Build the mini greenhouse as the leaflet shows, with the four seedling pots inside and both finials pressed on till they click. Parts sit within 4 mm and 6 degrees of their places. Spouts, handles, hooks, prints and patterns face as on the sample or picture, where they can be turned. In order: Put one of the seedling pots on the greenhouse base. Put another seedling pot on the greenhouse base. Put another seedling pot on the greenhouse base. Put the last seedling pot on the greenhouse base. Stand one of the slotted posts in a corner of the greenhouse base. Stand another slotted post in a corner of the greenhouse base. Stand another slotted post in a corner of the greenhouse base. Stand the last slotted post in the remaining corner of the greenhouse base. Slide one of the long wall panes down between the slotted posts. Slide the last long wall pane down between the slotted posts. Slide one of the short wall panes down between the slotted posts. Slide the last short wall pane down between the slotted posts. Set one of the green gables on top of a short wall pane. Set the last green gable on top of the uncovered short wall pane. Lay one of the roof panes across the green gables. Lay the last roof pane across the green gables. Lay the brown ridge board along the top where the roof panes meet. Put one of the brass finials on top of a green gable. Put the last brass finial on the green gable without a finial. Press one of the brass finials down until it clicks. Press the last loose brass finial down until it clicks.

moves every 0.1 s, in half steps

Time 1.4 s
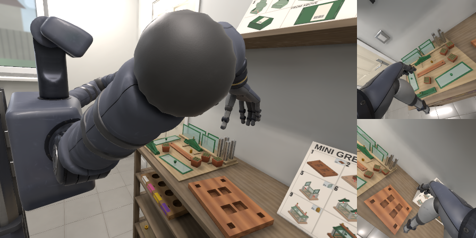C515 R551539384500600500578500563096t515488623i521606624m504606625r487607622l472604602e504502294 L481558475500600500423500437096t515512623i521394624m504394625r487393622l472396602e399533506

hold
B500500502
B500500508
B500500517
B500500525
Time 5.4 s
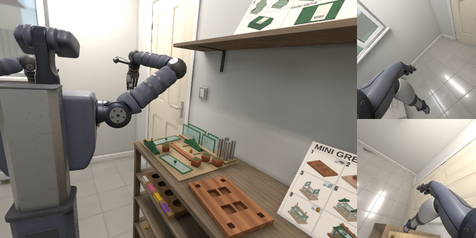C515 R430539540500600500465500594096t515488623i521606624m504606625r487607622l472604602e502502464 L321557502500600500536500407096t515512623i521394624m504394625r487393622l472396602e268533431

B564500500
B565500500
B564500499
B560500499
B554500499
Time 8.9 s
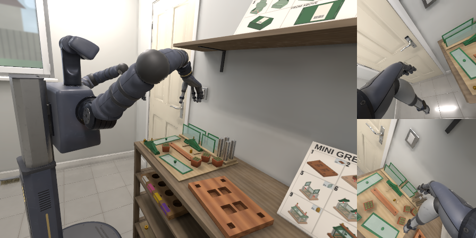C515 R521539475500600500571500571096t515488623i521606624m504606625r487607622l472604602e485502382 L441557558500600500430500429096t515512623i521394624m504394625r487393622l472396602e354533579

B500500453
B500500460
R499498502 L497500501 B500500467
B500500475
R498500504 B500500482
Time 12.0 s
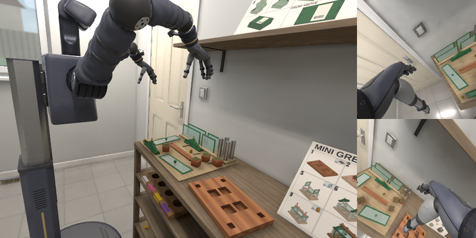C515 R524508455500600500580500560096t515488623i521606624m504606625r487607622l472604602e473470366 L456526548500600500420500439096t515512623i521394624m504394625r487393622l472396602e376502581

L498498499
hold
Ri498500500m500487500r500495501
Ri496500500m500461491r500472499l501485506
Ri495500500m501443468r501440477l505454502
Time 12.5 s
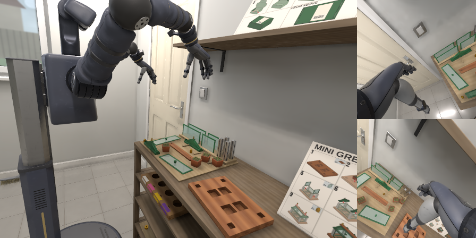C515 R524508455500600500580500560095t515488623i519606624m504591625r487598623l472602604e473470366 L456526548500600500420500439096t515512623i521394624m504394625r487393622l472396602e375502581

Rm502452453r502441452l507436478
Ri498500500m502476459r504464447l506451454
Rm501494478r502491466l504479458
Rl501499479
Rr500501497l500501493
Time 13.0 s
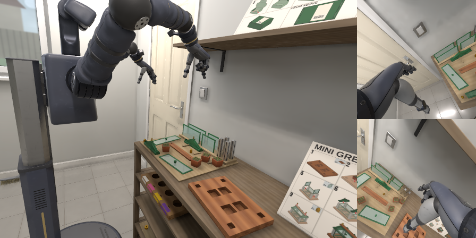C515 R524508455500600500580500560072t515488623i516605624m506544575r490540567l478538563e473470366 L456526548500600500420500439096t515512623i521394624m504394625r487393622l472396602e375502581

Rm500500499r500500499l500501497
R502500495r500500499
R508500486502502501500l501500498
R517502477503506499500l501500499e496510485
R524506467504506500500e492512479
R529510456504508500500e491520472
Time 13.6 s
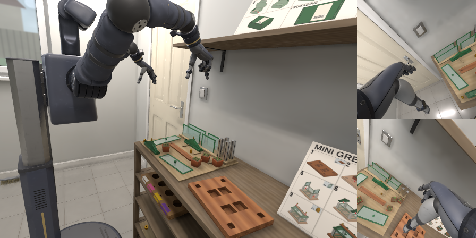C515 R527508450500600502582499557072t515488623i516605624m506544574r490540566l479539560e473473363 L456526548500600500420500439096t515512623i521394624m504394625r487393622l472396602e375502581

R533514447507510499500e492530465
R535520441507510499500e491536463
R537528438506510501500e492542464
R540538437508508501500e495550463
R538548440509508504500e497556463
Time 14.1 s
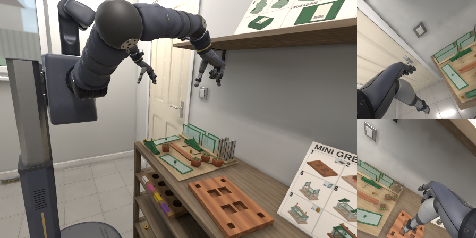C515 R537515434500600510587495550072t515488623i516605624m506544574r490540566l479539560e471484353 L456526548500600500420500439096t515512623i521394624m504394625r487393622l472396602e375502581

R534558445509506504500e499560469
R531568455508504506500
R528576467506502505500
R524584482506498505500e515572487
R517588501506494505500e520576494
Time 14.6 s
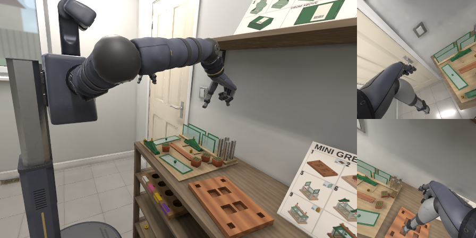C515 R545535424495598518588496547072t515488623i516605624m506544574r490540566l479539560e472503346 L456526548500600500420500439096t515512623i521394624m504394625r487393622l472396602e375502581

R513590519504490506500e525574503
R508590536502486505500e534570513
R503588552503482503500
R497580565501478503500e540560529
R490574575497476501500e543554537
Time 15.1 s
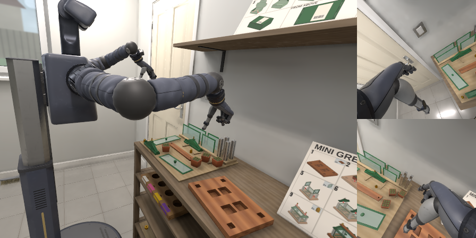C515 R547559435488597520580498560072t515488623i516605624m506544574r490540566l479539560e481522350 L456526548500600500420500439096t515512623i521394624m504394625r487393622l472396602e375501581

R487564582497476497500e544540544
R483554585496474494500e541528545
R481546581494474493500e538520546
R480538579493474492500e539512550
R480532572492474490500e535508549
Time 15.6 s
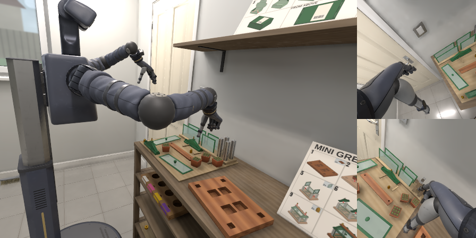C515 R542573457488599512563498578072t515488623i516605624m506544574r490540566l479539560e493529364 L456526548500600500420500439096t515512623i521394624m504394625r487393622l472396602e375502581

R481526566492476490500e530500545
R481522557493478490500e527498543
R484516550493480490500e521498536
R486512540493484490500e518496532
R490508531495486491500e514494526
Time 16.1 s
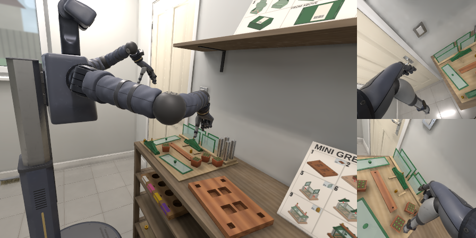C515 R538579472497600502546499589072t515488623i516605624m506544574r490540566l479539560e500529375 L456526548500600500420500439096t515512623i521394624m504394625r487393622l472396602e375502581

R492504523496490494500e511494520
R496502514497494497500e507494514
R497502507499496497500e504494506
hold
R498500499500500500500
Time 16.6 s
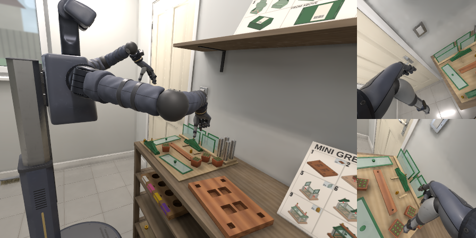C515 R537580476500600500540500592072t515488623i516605624m506544574r490540566l479539560e501528378 L456526548500600500420500439096t515512623i521394624m504394625r487393622l472396602e375502581

R500498500
hold
R503500499t500505501i499495501 L496500505
R510504498t500512501i499489501 L483500514
R521516498i500489501 L463502529
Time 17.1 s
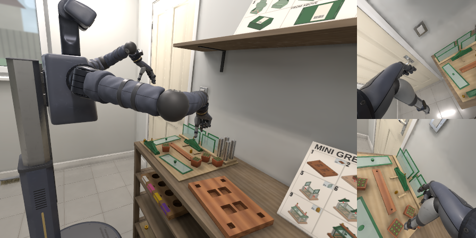C515 R539581475500600500540500592060t515496624i515597625m506544574r490540566l479539560e501528378 L454526550500600500420500440096t515512623i521394624m504394625r487393622l472396602e373502582

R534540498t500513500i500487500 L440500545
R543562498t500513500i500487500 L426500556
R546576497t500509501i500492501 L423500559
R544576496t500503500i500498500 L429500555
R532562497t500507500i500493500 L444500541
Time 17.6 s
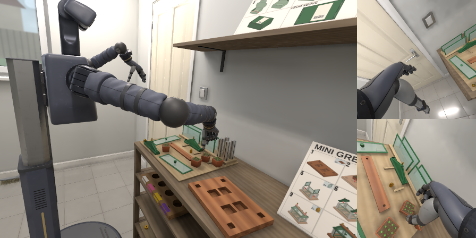C515 R549597475499600500540500592041t515509625i515585626m506544574r490540566l479539560e503534384 L436526564500600500420500439096t515512623i521394624m504394625r487393622l472396602e350508584

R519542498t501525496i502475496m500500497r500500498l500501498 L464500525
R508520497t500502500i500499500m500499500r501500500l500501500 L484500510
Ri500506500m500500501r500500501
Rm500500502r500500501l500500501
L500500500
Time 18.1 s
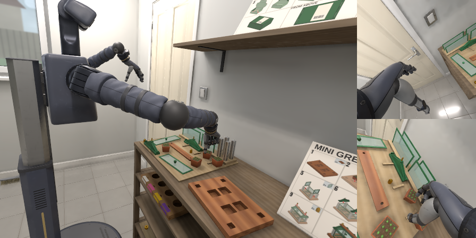C515 R552603474500600500540500592035t515512625i515582625m506544574r490540566l478540560e503537386 L431526567500600500420500440096t515512623i521394624m504394625r487393622l472396602e344510583

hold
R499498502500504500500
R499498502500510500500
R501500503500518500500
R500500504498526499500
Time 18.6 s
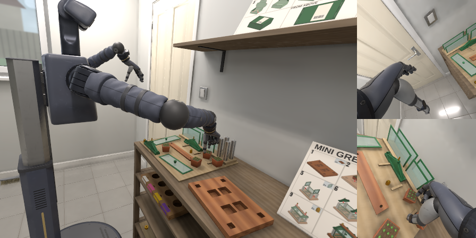C515 R552603475500600500549500587036t515512625i515582625m506544574r490540566l478539560e503536385 L431526567500600500420500439096t515512623i521394624m504394625r487393622l472396602e344510583

R501500507498532499500
R501500507500534500500e505492509
R501500507500536500500
R503498508500536500500
R501500507500536500500
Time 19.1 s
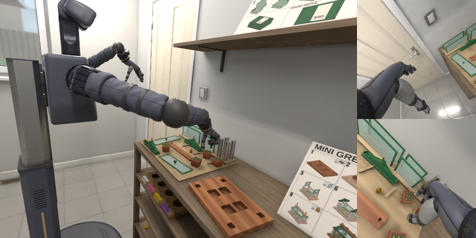C515 R552602477500600499573500569036t515512625i515582625m506544574r490540566l478539560e504536388 L431526567500600500420500439096t515512623i521394624m504394625r487393622l472396602e344510583

R502500505500536500500
R501500507501536498500
R501500507501536498500
R501500507500536500500
R501500507500534500500
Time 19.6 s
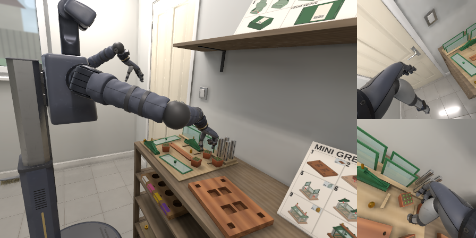C515 R553602478500600500592500540036t515512625i515582625m506544574r490540566l478539560e505538393 L431526567500600500420500439096t515512623i521394624m504394625r487393622l472396602e344510583

R504500506500534500500
R503500508500536500500
R501500507500536500500
R501500507500534500500
R501500507498534499500e505500537
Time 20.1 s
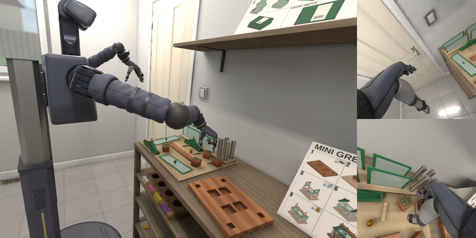C515 R554602480500600500600500508036t515512625i515582625m506544574r490540566l478539560e506541401 L431526567500600500420500439096t515512623i521394624m504394625r487393622l472396602e344510583

R501500507498536499500
R504498506500536500500
R501500507500534500500
R501500507500534500500
R502500505500532500500
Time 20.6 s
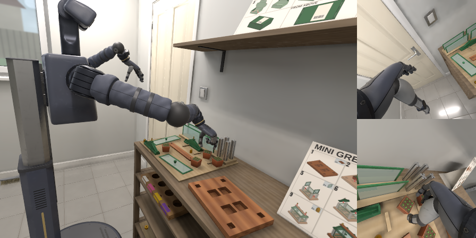C515 R554602482501600500597499474036t515512625i515582625m506544574r490540566l478539560e506542412 L431526567500600500420500439096t515512623i521394624m504394625r487393622l472396602e344510583

R502500505499528502500
R500500504499520502500
R499500502500512500500
R500500500
hold
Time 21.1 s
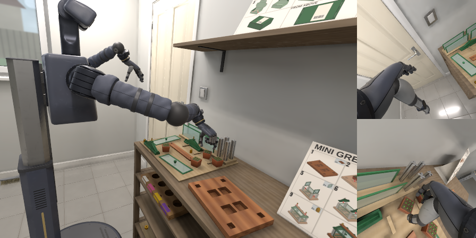C515 R554602483500600500591500459036t515512625i515582625m506544574r490540566l478539560e506543417 L431526567500600500420500439096t515512623i521394624m504394625r487393622l472396602e344510583

hold
hold
hold
R503510503
R504522506498498499500
R503532508
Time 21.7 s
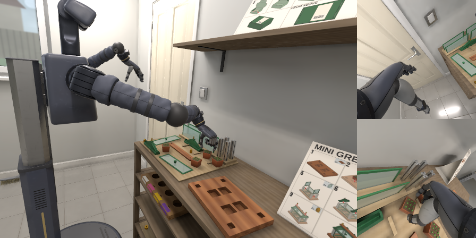C515 R555606484500600499591499459036t515512625i515582625m506544574r490540566l478539560e505544418 L431526567500600500420500439096t515512623i521394624m504394625r487393622l472396602e344510583

R503536508501498498500
R502534505e496508509
R502524501
R500510500
hold
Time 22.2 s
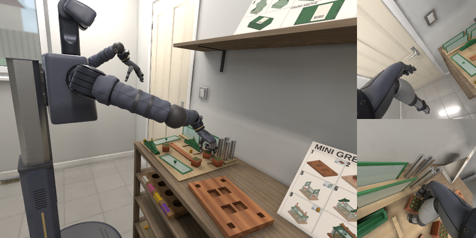C515 R555612485501600500592499460036t515512625i515582625m506544574r490540566l478539560e504547421 L431526567500600500420500439096t515512623i521394624m504394625r487393622l472396602e344510583

R500500500
hold
Rt500506500i500496500
Ri500495500
Rt500506500i500495500
Rt500504500i500495500
Rt500504500i500496500
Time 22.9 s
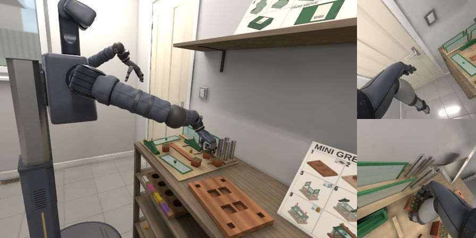C515 R555612485501600500592499460028t515517625i515577625m506544574r490540566l478539560e504547421 L431526567500600500420500439096t515512623i521394624m504394625r487393622l472396602e344510583

Rt500504500i500496500
Rt500504500i500496500
Rt500504499m500500499
Rt500509498i501491498m500500497r500500497l501500498
Rt501514497i502486497
Rm500500497r500500497l501500497
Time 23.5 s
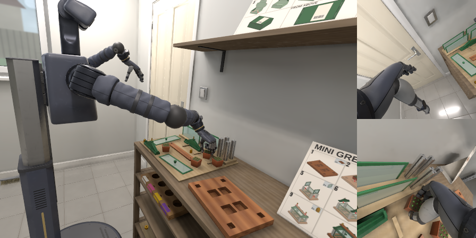C515 R555612485501600500592499460023t515520624i516573625m506544572r490540564l479540558e504547421 L431526567500600500420500439096t515512623i521394624m504394625r487393622l472396602e344510583

Rt501515497i501486497m500500497r500500497
Rt501514497m500500497r500500497l501500498
Rm500500497r500500497l500500498
Rm500500497r500500497l500500498
R500496500
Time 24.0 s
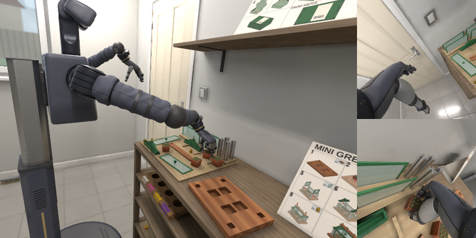C515 R555612485501600500592499460023t515521624i515573625m506544568r490540560l479540555e504547421 L431526567500600500420500439096t515512623i521394624m504394625r487393622l472396602e344510583

R501480498m500500497r500501497l500501498
R501460494500498500500
R502440477500494500500m500500497l500501498
R505430456500490500500
R509440432500484500500m500501498r499501499l500501498
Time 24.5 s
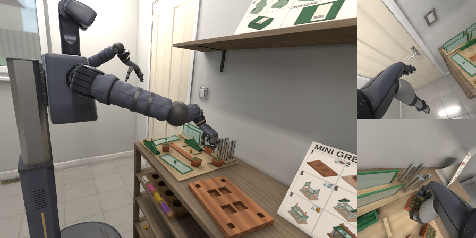C515 R556600480501600500593499464023t515521624i515573625m506544564r490541557l478541552e506542413 L431526567500600500420500439096t515512623i521394624m504394625r487393622l472396602e344510583

R512458411499480502500e501466397
R514474401499476502500
R514486397500476500500r500502499
R514500397500476500500
R514506397502474501500
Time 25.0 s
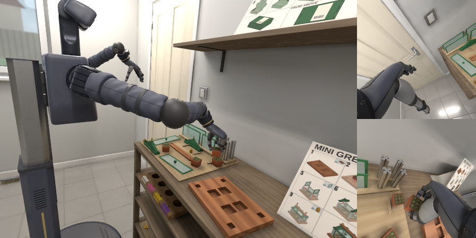C515 R560594453501600499599499485023t515521624i515573625m506545563r490543556l478542551e502535383 L431526567500600500420500440096t515512623i521394624m504394625r487393622l472396602e344510583

R514508397502474501500
R514510397500476500500
R514514397500476500500
R514514397500476500500
R514512397500476500500
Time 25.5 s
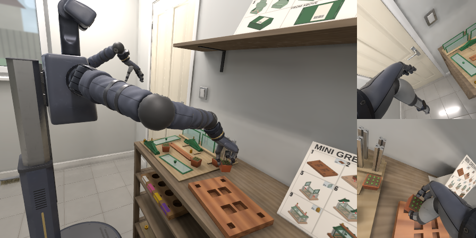C515 R564597425501600500600499509023t515521624i515573625m506545563r490543556l478542551e490529360 L431526567500600500420500439096t515512623i521394624m504394625r487393622l472396602e344510583

R514512397500476500500
R516512397500476500500
R515514399500474500500
R513516403500476500500
R512516411500478500500
